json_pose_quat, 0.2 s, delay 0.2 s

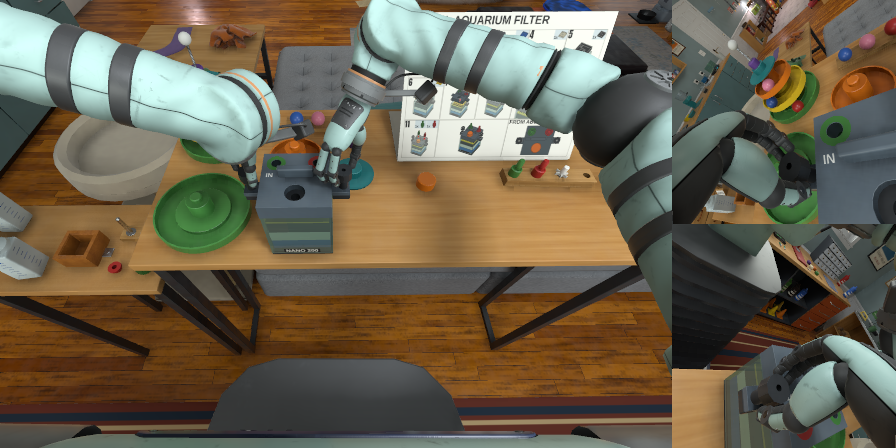R 436 -10 172, 0 0 -100, -73 68 0, 35, tips 13 16 104, 20 62 105, 5 64 105. L 432 149 172, 0 1 -100, -83 -56 -1, 34, tips 13 -16 105, 20 -62 105, 5 -63 105. Base. Head 0 54. Camera 83 0 546, 55 0 -83, 0 -100 0
{"right": {"position": [0.436, -0.010, 0.172], "rotation": [0.000, -0.401, 0.916, 0.002], "gripper": 0.035, "thumb": [0.013, 0.016, 0.104], "index": [0.020, 0.062, 0.105], "middle": [0.005, 0.064, 0.105]}, "left": {"position": [0.432, 0.149, 0.172], "rotation": [0.004, -0.884, 0.468, 0.001], "gripper": 0.034, "thumb": [0.013, -0.016, 0.105], "index": [0.020, -0.062, 0.105], "middle": [0.005, -0.063, 0.105]}, "base": [0.000, 0.000, 0.000], "head": [0.002, 0.951]}

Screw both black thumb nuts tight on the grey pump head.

{"right": {"position": [0.434, -0.011, 0.170], "rotation": [0.000, -0.391, 0.920, 0.002], "gripper": 0.020, "thumb": [0.013, 0.023, 0.104], "index": [0.020, 0.053, 0.105], "middle": [0.005, 0.056, 0.105]}, "left": {"position": [0.431, 0.147, 0.170], "rotation": [0.003, -0.879, 0.477, 0.002], "gripper": 0.024, "thumb": [0.013, -0.017, 0.105], "index": [0.020, -0.054, 0.105], "middle": [0.005, -0.054, 0.105]}, "head": [-0.001, 0.949]}
